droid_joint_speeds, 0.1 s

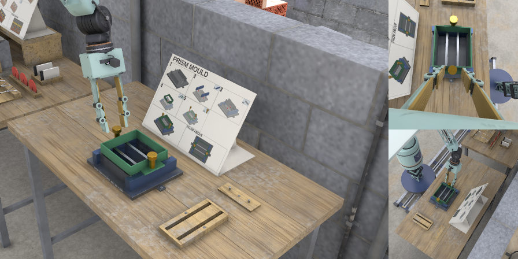R joints 9 34 114 -33 38 -61, 684 -219 131, -7 -32 -94, -98 18 1, 56. Torso joints 138. Base. Camera -119 -1275 912, 64 56 -52, 68 -73 5

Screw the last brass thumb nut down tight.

[0.39, -0.04, -0.06, 1.24, -0.15, -1.08, 0.68, 0.000, 0.000, 0.000, 0.00]
